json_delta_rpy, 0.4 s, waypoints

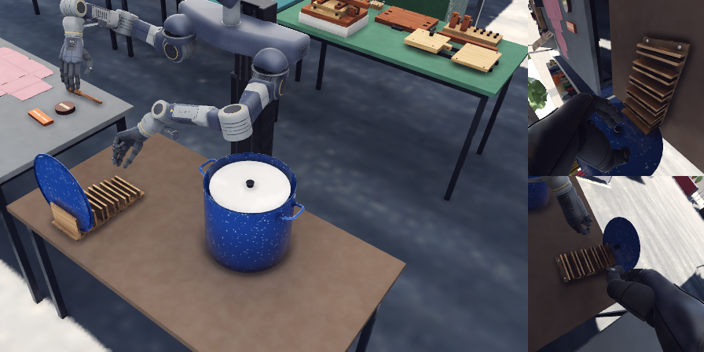R 401 -403 401, -11 -8 -99, 81 56 -14, 19, tips 51 87 76, 21 120 117, 4 123 122, -13 124 115, -30 109 99. L 529 -79 235, 80 11 -59, 11 94 32, 39, tips 15 -20 124, 24 -74 125, 7 -74 125, -10 -40 66, -21 -39 59. Base. Camera 1377 1083 1345, -64 -43 -64, -59 81 5

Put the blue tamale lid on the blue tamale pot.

{"right": {"position": {"x": 0.0, "y": -0.1, "z": -0.2}, "thumb": {"thumb_x": 0.0, "thumb_y": -0.3, "thumb_z": -0.8}, "index": {"index_x": 0.1, "index_y": 0.0, "index_z": 0.0}, "ring": {"ring_x": -0.1, "ring_y": 0.0, "ring_z": 0.0}, "little": {"little_x": 0.0, "little_y": 0.0, "little_z": 0.1}}, "left": {"position": {"x": 91.0, "y": -73.0, "z": -42.8}, "rotation": {"roll": 8.5, "pitch": -25.3, "yaw": -8.6}, "grip": 0.41, "thumb": {"thumb_x": 0.1, "thumb_y": 0.4, "thumb_z": 0.0}, "index": {"index_x": 0.0, "index_y": -0.1, "index_z": 0.0}, "middle": {"middle_x": 0.1, "middle_y": -0.4, "middle_z": 0.0}, "ring": {"ring_x": -0.1, "ring_y": -0.5, "ring_z": -0.1}, "little": {"little_x": 0.4, "little_y": -0.1, "little_z": -0.2}}, "base": {"forward": 0.0, "left": 0.1, "turn_left": 0.0}}
